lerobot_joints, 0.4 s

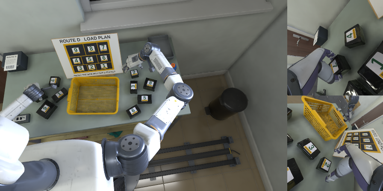R joints 56 45 -65 64 108 -67 -93, 597 -277 87, 15 3 -99, -7 100 2, 93, tips 15 -8 124, 23 99 126, 6 102 125, -10 41 66, -21 39 60. L joints 34 46 -59 98 12 -83 65, 534 337 33, -12 29 -95, -93 -37 0, 55, tips 15 -11 124, 24 -81 125, 7 -81 125, -10 -42 56, -22 -41 51. Torso joints 819. Base. Camera 46 -255 1052, 35 -6 -93, -15 -99 1
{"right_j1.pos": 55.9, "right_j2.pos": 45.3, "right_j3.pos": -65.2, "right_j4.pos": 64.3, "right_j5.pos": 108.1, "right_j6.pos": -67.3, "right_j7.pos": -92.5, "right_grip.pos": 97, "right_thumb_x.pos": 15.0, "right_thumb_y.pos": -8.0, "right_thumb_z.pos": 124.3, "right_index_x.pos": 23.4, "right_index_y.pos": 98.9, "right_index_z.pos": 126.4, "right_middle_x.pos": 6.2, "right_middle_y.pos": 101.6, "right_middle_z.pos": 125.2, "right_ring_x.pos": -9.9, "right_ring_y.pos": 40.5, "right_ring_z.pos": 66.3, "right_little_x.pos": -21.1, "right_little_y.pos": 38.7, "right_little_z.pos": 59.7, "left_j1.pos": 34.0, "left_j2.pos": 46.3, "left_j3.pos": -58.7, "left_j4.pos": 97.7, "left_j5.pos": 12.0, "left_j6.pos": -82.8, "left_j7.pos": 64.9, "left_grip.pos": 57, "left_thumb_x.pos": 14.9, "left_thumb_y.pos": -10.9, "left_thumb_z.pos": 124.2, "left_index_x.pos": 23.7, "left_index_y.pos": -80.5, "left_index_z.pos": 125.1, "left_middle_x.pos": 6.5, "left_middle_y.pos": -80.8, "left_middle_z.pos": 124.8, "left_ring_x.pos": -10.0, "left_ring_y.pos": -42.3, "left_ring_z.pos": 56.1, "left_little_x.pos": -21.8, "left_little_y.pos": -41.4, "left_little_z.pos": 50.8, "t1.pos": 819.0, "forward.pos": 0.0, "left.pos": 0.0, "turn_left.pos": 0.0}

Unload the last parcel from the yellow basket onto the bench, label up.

{"right_j1.pos": 56.6, "right_j2.pos": 44.9, "right_j3.pos": -66.2, "right_j4.pos": 63.1, "right_j5.pos": 108.1, "right_j6.pos": -68.1, "right_j7.pos": -96.0, "right_grip.pos": 97, "right_thumb_x.pos": 15.0, "right_thumb_y.pos": -8.7, "right_thumb_z.pos": 124.3, "right_index_x.pos": 23.6, "right_index_y.pos": 101.0, "right_index_z.pos": 126.0, "right_middle_x.pos": 6.1, "right_middle_y.pos": 101.7, "right_middle_z.pos": 125.2, "right_ring_x.pos": -9.9, "right_ring_y.pos": 40.8, "right_ring_z.pos": 65.6, "right_little_x.pos": -20.8, "right_little_y.pos": 38.7, "right_little_z.pos": 59.8, "left_j1.pos": 33.9, "left_j2.pos": 46.4, "left_j3.pos": -58.7, "left_j4.pos": 97.6, "left_j5.pos": 12.1, "left_j6.pos": -82.6, "left_j7.pos": 64.9, "left_grip.pos": 42, "left_thumb_x.pos": 17.1, "left_thumb_y.pos": -37.8, "left_thumb_z.pos": 119.5, "left_index_x.pos": 22.5, "left_index_y.pos": -66.4, "left_index_z.pos": 123.2, "left_middle_x.pos": 6.2, "left_middle_y.pos": -67.5, "left_middle_z.pos": 122.0, "left_ring_x.pos": -10.5, "left_ring_y.pos": -41.8, "left_ring_z.pos": 56.7, "left_little_x.pos": -21.4, "left_little_y.pos": -41.4, "left_little_z.pos": 50.8, "t1.pos": 818.7, "forward.pos": 0.0, "left.pos": -0.1, "turn_left.pos": 0.0}
